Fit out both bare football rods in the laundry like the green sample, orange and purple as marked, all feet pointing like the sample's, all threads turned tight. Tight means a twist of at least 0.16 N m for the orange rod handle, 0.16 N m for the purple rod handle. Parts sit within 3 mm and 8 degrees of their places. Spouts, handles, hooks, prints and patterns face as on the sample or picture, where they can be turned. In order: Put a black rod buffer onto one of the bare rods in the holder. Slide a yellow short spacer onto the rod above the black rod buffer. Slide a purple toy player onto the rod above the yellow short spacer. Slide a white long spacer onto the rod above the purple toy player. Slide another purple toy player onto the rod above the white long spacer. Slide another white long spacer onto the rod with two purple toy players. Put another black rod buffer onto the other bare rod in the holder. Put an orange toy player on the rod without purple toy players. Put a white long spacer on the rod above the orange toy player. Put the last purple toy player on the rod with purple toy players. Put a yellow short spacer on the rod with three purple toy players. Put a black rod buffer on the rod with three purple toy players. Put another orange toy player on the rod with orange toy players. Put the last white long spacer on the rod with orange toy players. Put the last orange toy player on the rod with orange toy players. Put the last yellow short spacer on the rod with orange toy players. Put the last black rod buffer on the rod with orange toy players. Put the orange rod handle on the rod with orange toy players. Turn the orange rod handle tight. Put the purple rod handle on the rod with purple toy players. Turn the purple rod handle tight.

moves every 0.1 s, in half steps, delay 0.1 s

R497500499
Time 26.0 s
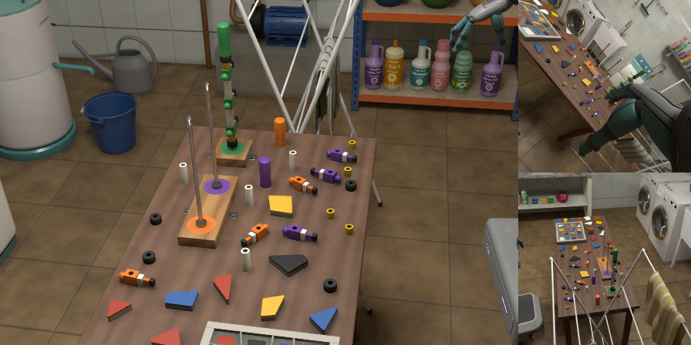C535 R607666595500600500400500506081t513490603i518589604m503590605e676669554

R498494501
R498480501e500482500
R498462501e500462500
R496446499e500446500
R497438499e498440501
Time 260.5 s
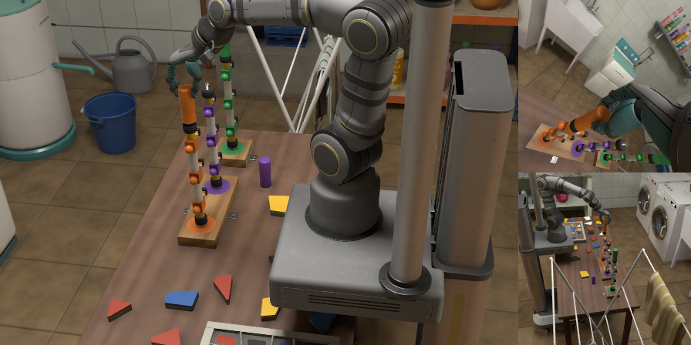C535 R455670567500600500415500553021t513523604i521557605m505556605e538612507

R498506501500602500500t504534484
R498506501500618500500
R498506501500626500500e420512461
R496506501500630500500
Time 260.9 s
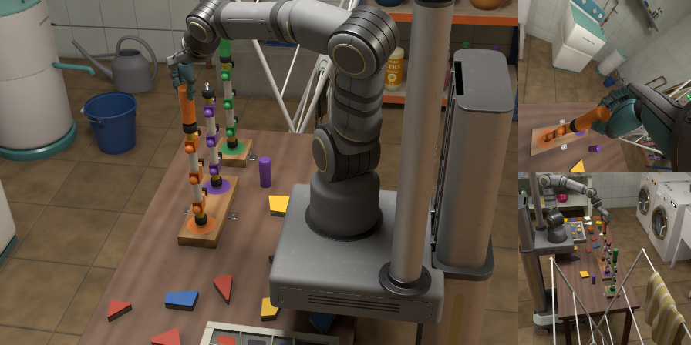C535 R455670567500600500466500594021t513523604i521557605m505556605e529614497

R497506503500630500500t503533485m500484493e400510503
R497504503500630500500
R497504503500630500500e377534510
R497504503500630500500
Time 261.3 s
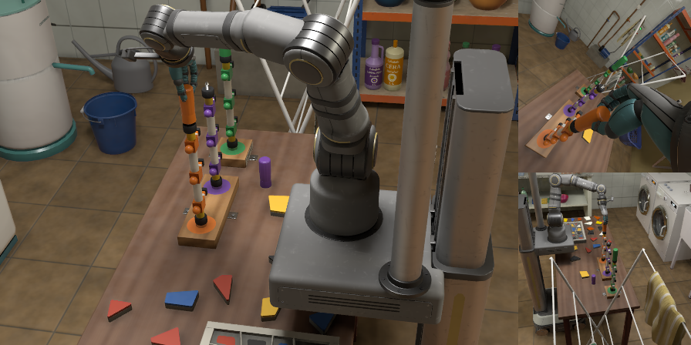C535 R454670566500600501543500590021t511523604i521556605m505556605e510617498

R497504503498630501500t505532485i497483494
R497506503498626501500
R497506503498608501500t506531486m499484493
R497506503500582500500
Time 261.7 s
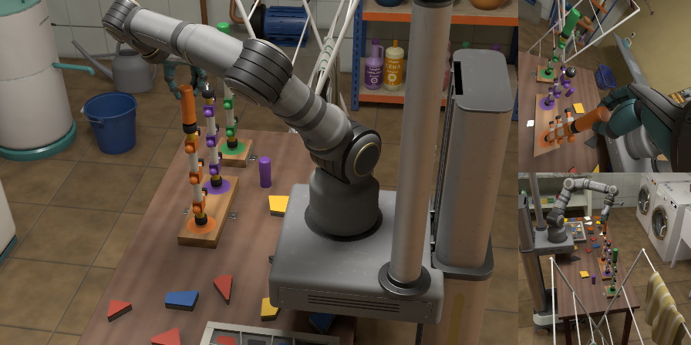C535 R454670567500600500593500536021t511523604i521556605m505557605e489628502

R499506503500550500500
Rt507532486
hold
hold
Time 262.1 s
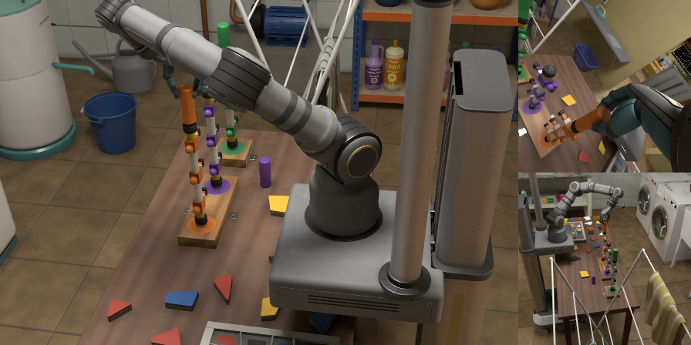C535 R454670567500600501599500515021t511523604i520556605m505556605e484631505

R499504504t505526490i498487496m500488495
R499504504498496501500t501509498i499495499m500496499
R501504504498486501500t500499500i500501500m500501500
R501504504500474500500t500499500i500501500e521484487
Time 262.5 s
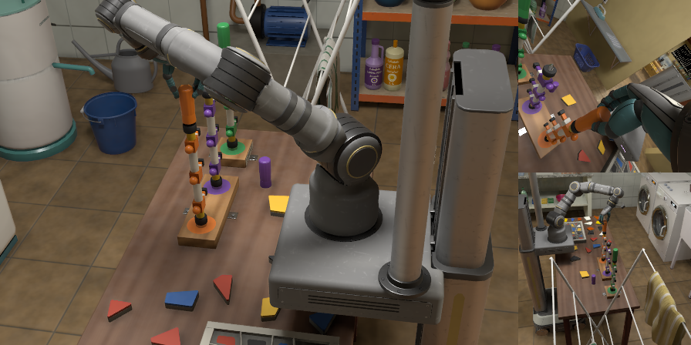C535 R454670567500600500598500518023t511521604i520557605m504557605e485631505

R499504504500448500500t500499500i500502500m500502500
R499504503500424500500t500499500i500503500m500503500
R501500502500400500500t501496500i500504500m500505500
R500500500502386499500e613438472
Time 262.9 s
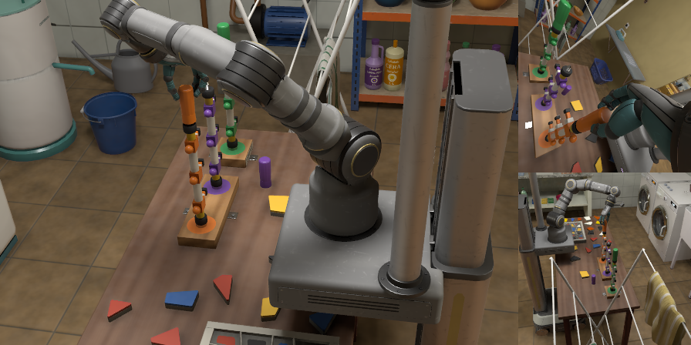C535 R454670567499600500583501556029t511519605i520560605m504560605e494625500

R500498500502380499500t501497500i500501500m501502500
R500500500500378500500t501500500m501499500
R499504503499378498500e622466500
R498504501499376498500
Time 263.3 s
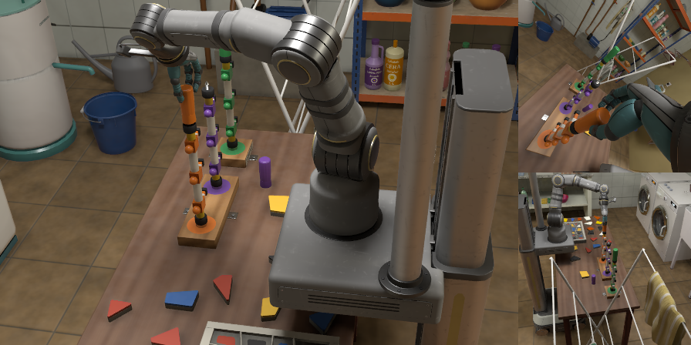C535 R455670567500600499523501597032t512517605i520561605m505562605e517615499

R496502499502378499500
R497498499501378502500
R498498501501378502500
R499498503501378502500
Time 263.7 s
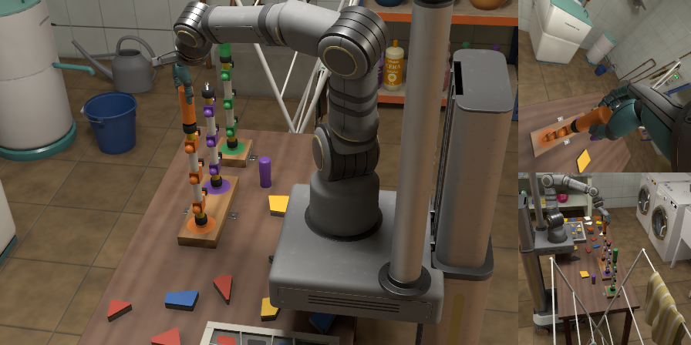C535 R454671567500600499450501587032t513517605i520561605m505561605e532614500

R499498504502378499500
R499500504502378499500
R499500504502376499500
R499500504500376500500
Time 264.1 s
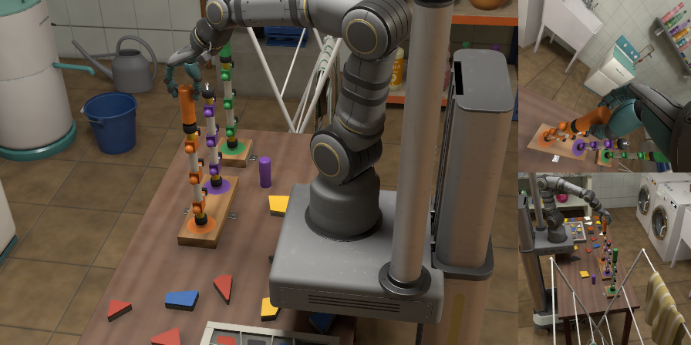C535 R454671567501600500405501530032t513517605i520561605m505561605e539611512

R499500504501376502500
R497498503501376502500
R497500503501376502500
R498500501500376500500
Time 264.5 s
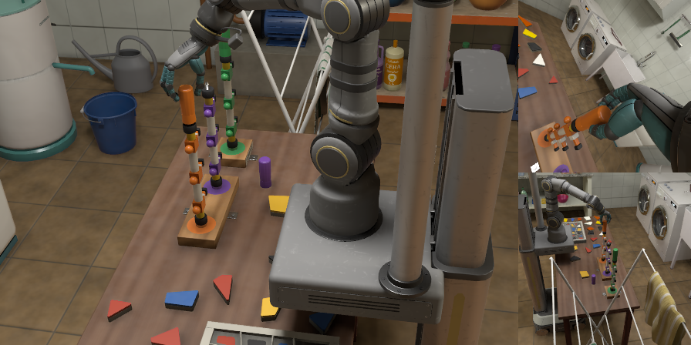C535 R454670567500600500410500456032t513517605i520561605m505561605e528610524

R501502502500376500500
R500500500500376500500
R500500500500378500500e422530559
R498500501500382500500
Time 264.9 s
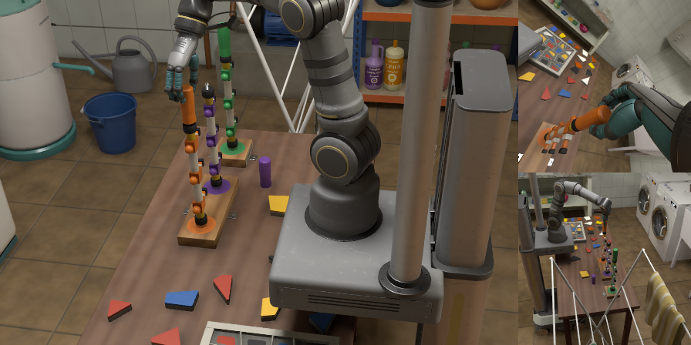C535 R454670567500600501466501406032t513517605i520561605m505561605e512614535

R501500502497398499500
R500500500497420499500
R500500500499452498500
R500500500500478500500
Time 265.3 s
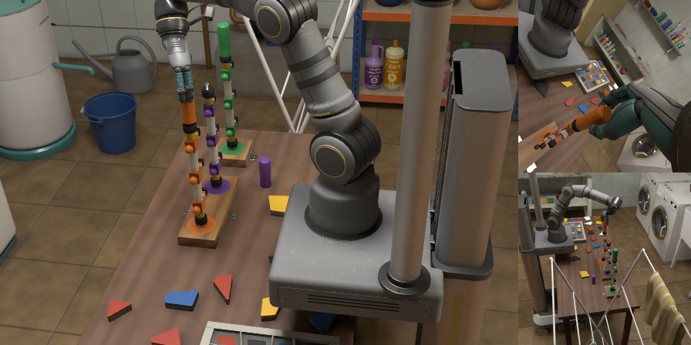C535 R454670567500600500518500402032t513517605i520561605m505561605e504619540

R500500500
hold
hold
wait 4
Rt500505500i500495500m500495500
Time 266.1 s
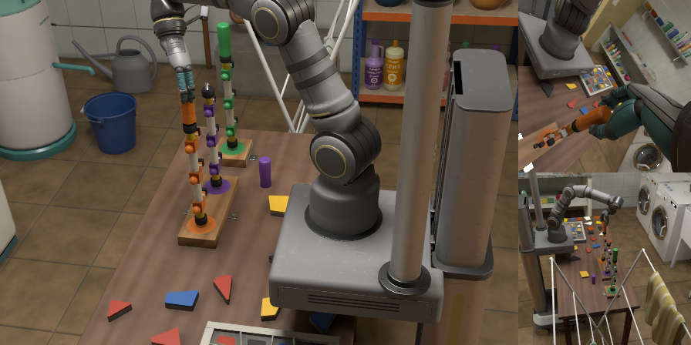C535 R454670567500600500520500402032t513517605i520561605m505561605e504619540

R500500500500502500500
R500500500500508500500t500505500i500495500m500495500
R500500500500516500500t500502500i499501500m500501500
R501500502500532500500t501514496i499493498m500493497
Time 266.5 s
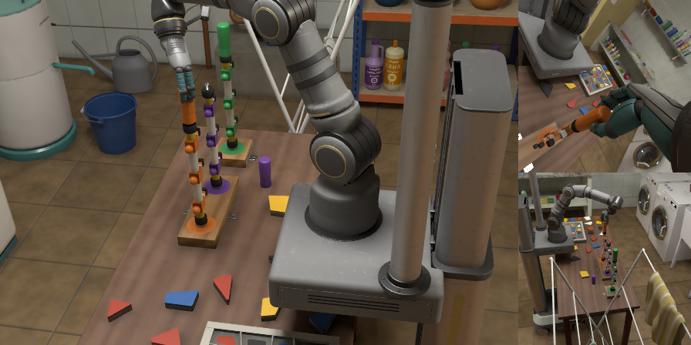C535 R454670567500600500518500402025t512520605i521558606m505558606e504619540

R501500502500552500500t503528489i498486496m499486494
R500498500500582500500t505538481i497480493m499481491
R500498500500606500500t505536482
R500498500500620500500i497480493m499481492
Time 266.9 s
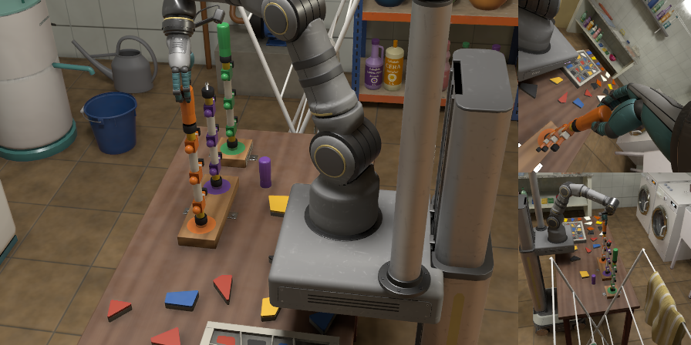C535 R454671567500600500472500404021t512523604i520557605m505557605e511615536

R500498500500626500500
R498498501500626500500
R498498501500626500500
R498498501500626500500
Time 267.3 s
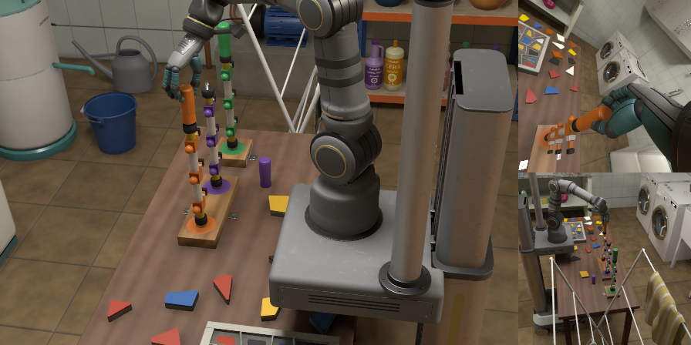C535 R455671567500600500413500451021t513523604i520557605m502556605e526610525

R498500501500628500500
R498500501501628502500
R498498501501626502500
R497498503501626502500t503534483m502483492
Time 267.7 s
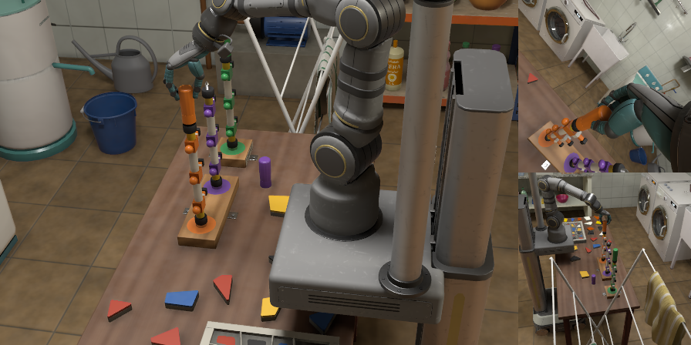C535 R455671567500600500401500517021t513524604i520557605m502556605e537611516

R497498503500626500500
R497498503500628500500e452512429
R497498503500628500500t502534484
R497500503500628500500
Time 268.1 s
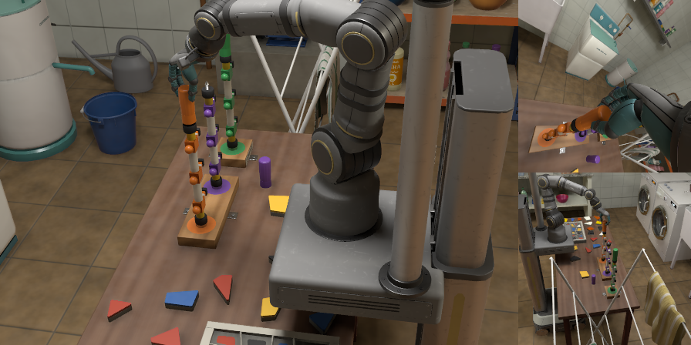C535 R455671567501600500449500586021t513523604i520557605m504556605e533613501

R497500503501626502500t502533485i497481494m500484493e423500504
R497500503501612502500t502532485i497482494
R499500504501596502500t502531486i498483494m501485493
R499500504499586503500t502530487i498484494
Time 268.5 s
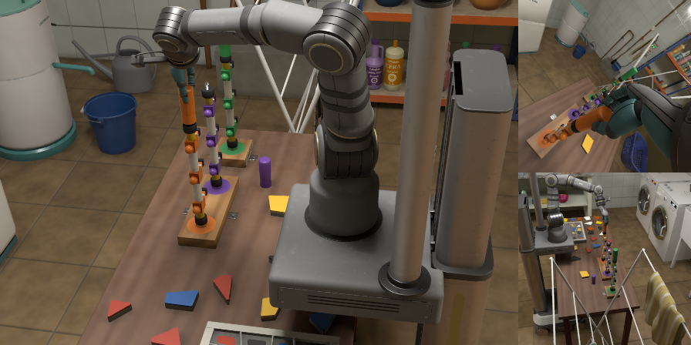C535 R454671567500600501517499599021t511523604i520556605m504556605e521613504

R501496504499584503500m501486494e431510520
R501496504499586503500t504530488i497486495e404532477
R501498502500588500500t505530488
R501498502498600501500
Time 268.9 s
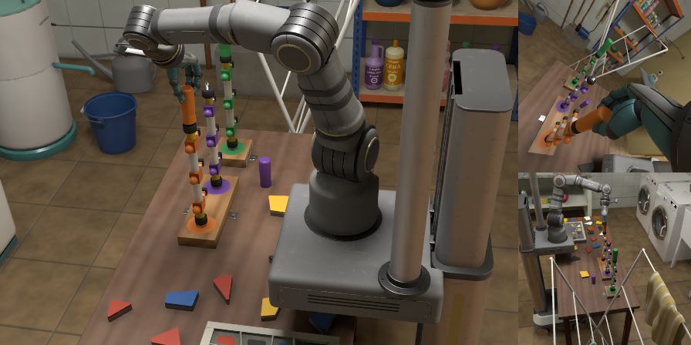C535 R454671567500600501564499577022t509522604i520555605m506556605e506617503

R501500502498610501500
R501500502498602501500t506531487
R501500502498584501500e431542535
R501498502498552501500t507532486
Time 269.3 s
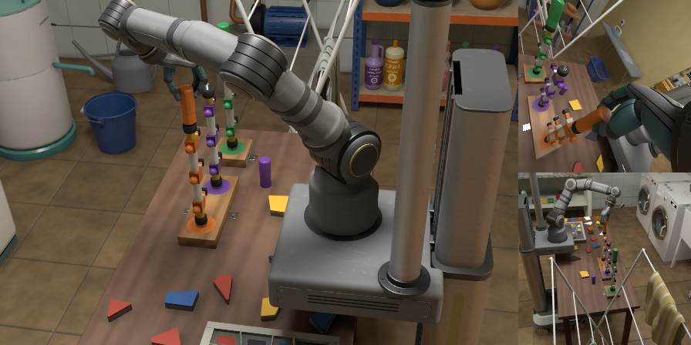C535 R454671567500600501595499531022t509522604i520555605m506556605e491625504

hold
hold
Ri498485495m499485493
hold
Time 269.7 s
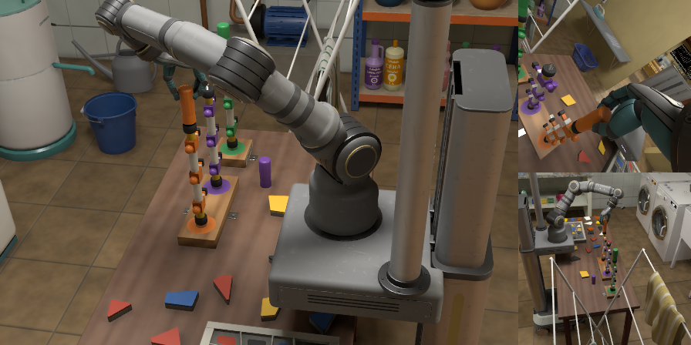C535 R454671567501600500599499515021t510522604i520555605m506556605e486628508

Rt506527490i498488496m499488495
Rt502511498i499495499m500495499
R501498502499496503500t500499500i500501500m500501500
R501498502499486503500t500499500i500501500
R498498501501474502500t500499500i500502500m500502500
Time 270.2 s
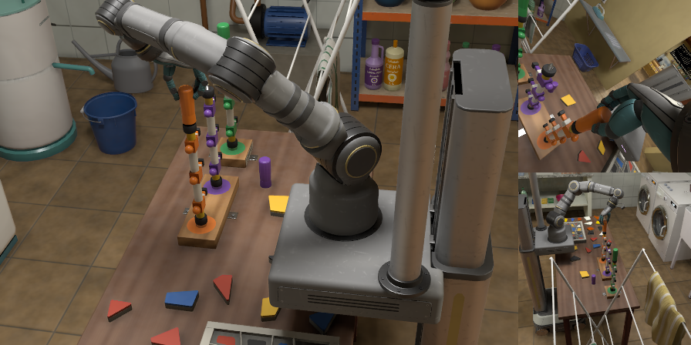C535 R454671567500600500599500516025t510520605i520556605m506557605e487628507

R498498501500450500500t500499500i500503500m500503500
R500500500500426500500t500496500i500505500m500505500e561462474
R500500500500402500500t502497500
R502498499500390500500t502498500i500501500m500501500
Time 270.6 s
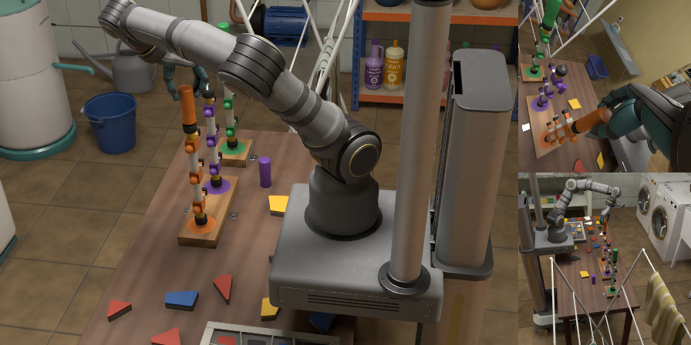C535 R454671567500600500588500547031t510517605i520560605m506561605e496622503

R500498500500386500500t502500500e631438514
R498502501499390498500t501501500e619456510
R496506501499390498500t501501500e599478487
R496504501500386500500i500501500
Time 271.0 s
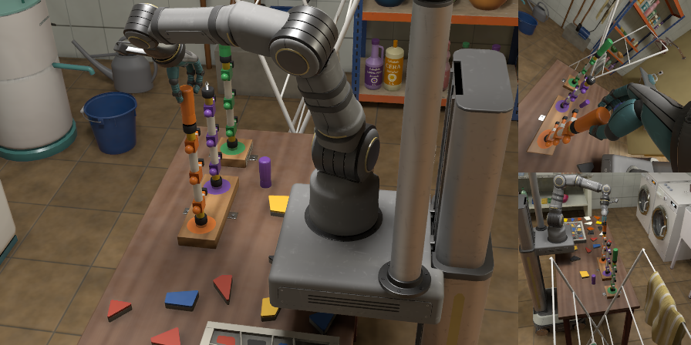C535 R455671567500600500538500592032t512517605i520561605m506561605e517614503

R497498499500382500500
R500496500501380502500
R501496502501378502500
R499498503501378502500
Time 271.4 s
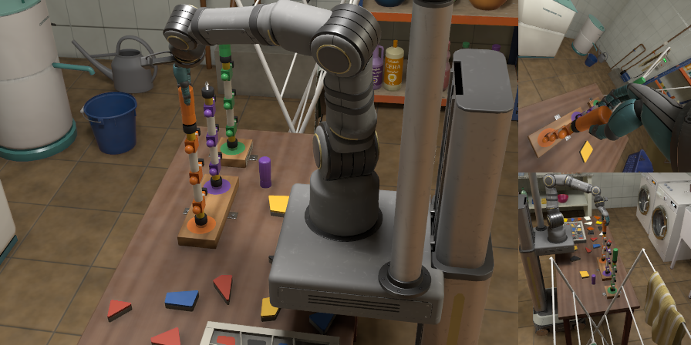C535 R454671567500600499467501594032t512517605i520561605m506561605e532613500

R499498503500380500500
R499500504502380499500
R499500504502378499500
R499500504503378501500
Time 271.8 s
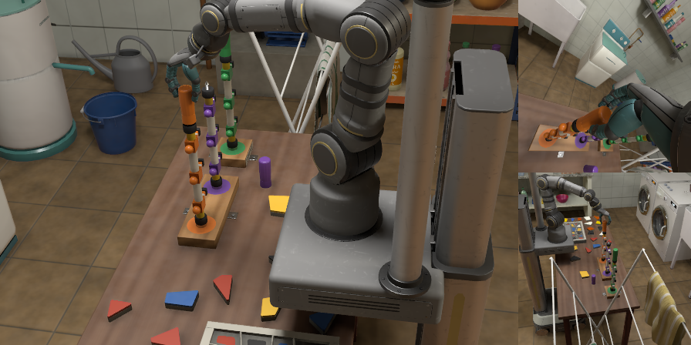C535 R454671566500600499412501548032t512517605i520562605m506561605e539612511

R499500504501378502500e458490564
R499498503501378502500
R497498503500378500500
R497498503500378500500
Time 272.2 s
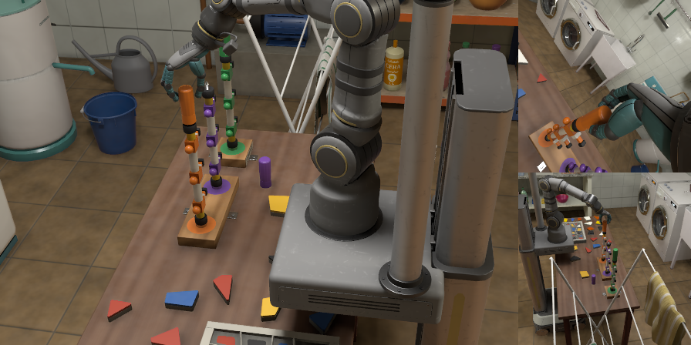C535 R455671567500600500403500475032t512517605i520562605m506561605e530610522

R499500503500378500500
R500502500500378500500
R500502500500378500500
R500500500498378501500
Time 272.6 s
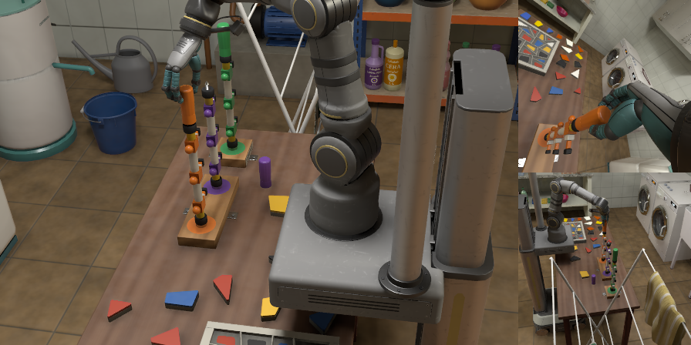C535 R454671567500600501446501416032t512517605i520562605m506561605e515613533

R498500501498390501500
R500500500497410499500
R500500500499440498500
hold
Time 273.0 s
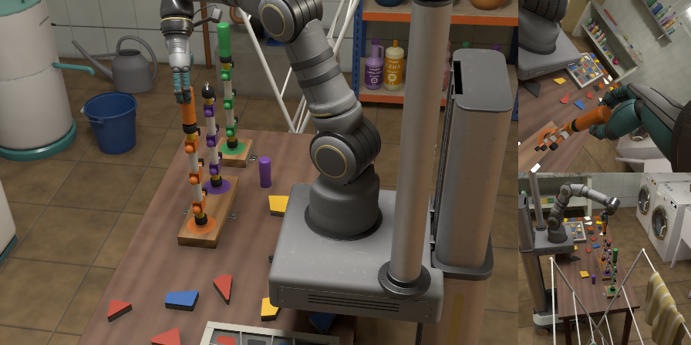C535 R454671567500600500507500400032t512517605i520562605m506561605e505618539

R500500500500490500500
hold
hold
Rt500501500m500499500
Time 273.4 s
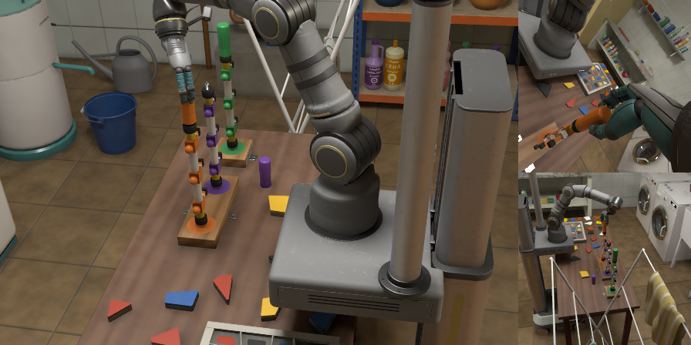C535 R454671567500600500515500401032t512517605i520562605m506561605e504619540

Rt500506500i500495500m500495500
R500500500500504500500m500495500
R500500500500508500500t500505500i500495500m500495500
R498498501500516500500t500501500i499500500m500499500
R499498503500532500500t502515495i499494498m499493497
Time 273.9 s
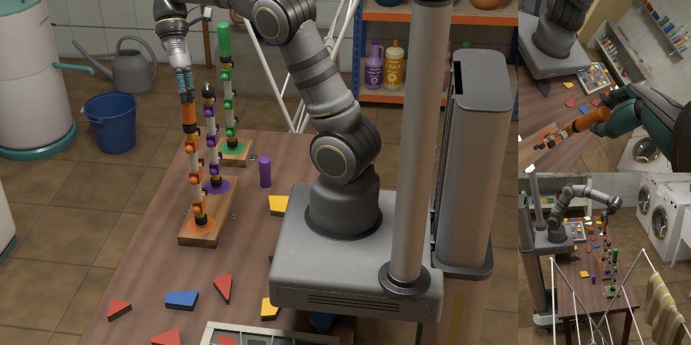C535 R454671567500600500513500401025t512520605i521558605m506558606e504618539

R499500503500552500500t504530489i498486496m499486494
R500500500500580500500t505538481i497480493m499481491
R500500500500604500500t504536482
R500498500500620500500t504536482i497480493m499480491
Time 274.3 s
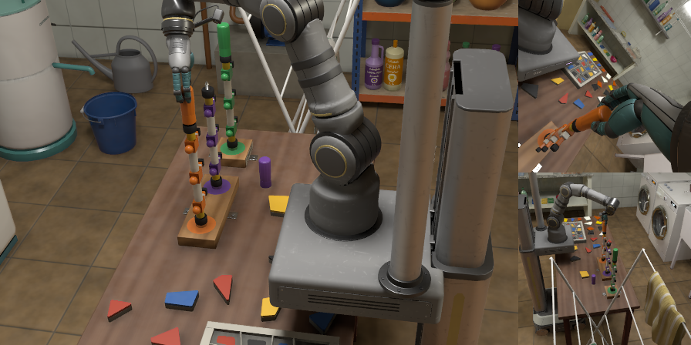C535 R454671567500600500477500403021t513523604i520557605m505557605e512615535

R498498501500624500500
R498500501500626500500
R498500501500626500500
R498500501500626500500
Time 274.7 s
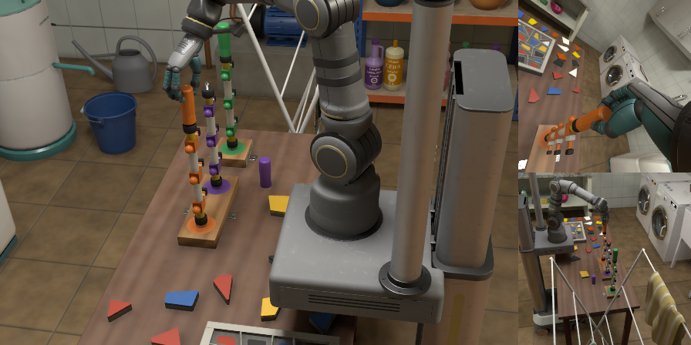C535 R455671567500600500416500446021t514523604i520557605m503556605e527610524

R499500503500624500500
R497500503500624500500t502535483i498481493m502482492
R497500503501626502500e530510425
R497500503501626502500
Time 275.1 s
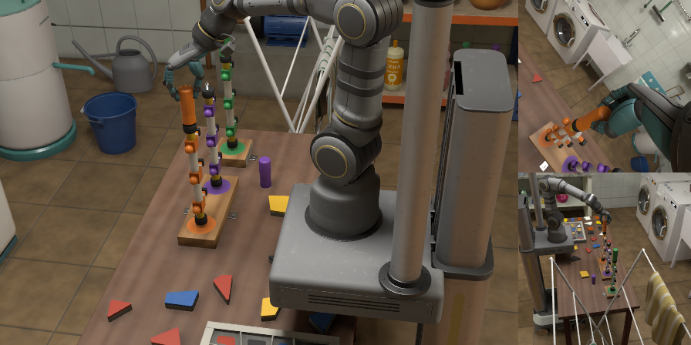C535 R455671567501600500402501520021t513523604i520557605m505557605e539611513

R498500501500626500500t502533485i497483494m498482492
R496500501500626500500t503531486i497484494m497483492
R497500503500626500500t504529488i497485495m498483493
R499500504500626500500t504528488m500484493e427506477
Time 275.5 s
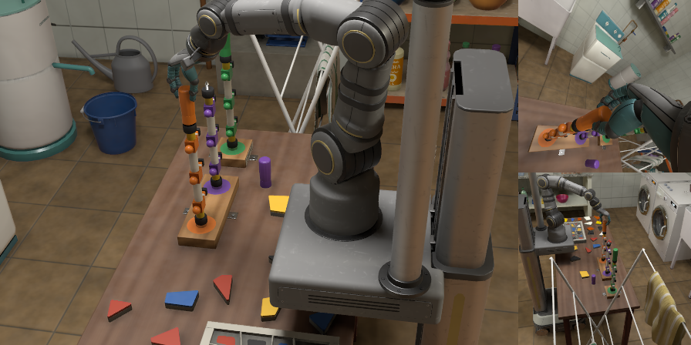C535 R454671566501600500443500582021t511523604i521556605m504557605e533613501

R499500504501624502500t504529488
R499500504501610502500
R499500504501592502500
R501500504500580500500t504531487
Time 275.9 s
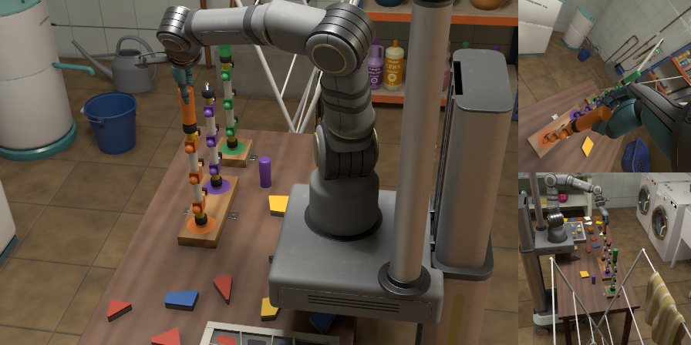C535 R454671567500600500512500599021t511523604i521556605m506557605e521613504

R501496504501580502500e435510521
R501496504501586502500e403534475
R501500504500594500500
R501500502498606501500
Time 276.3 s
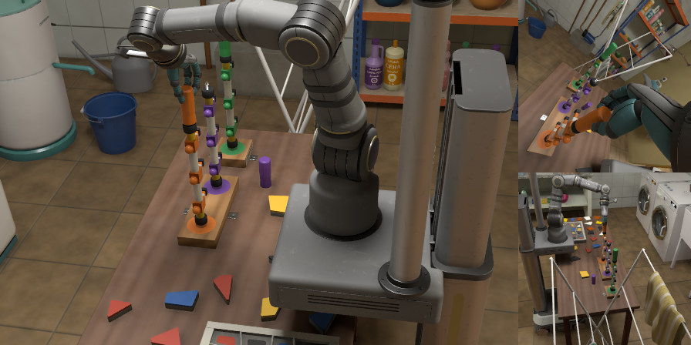C535 R454671567500600501559499581021t511522605i521555605m506557605e506617503

R501500504498612501500t505530488i497487496
R501500502498602501500
R501500502498580501500e435540534
R501500502498548501500t505529488m499486494
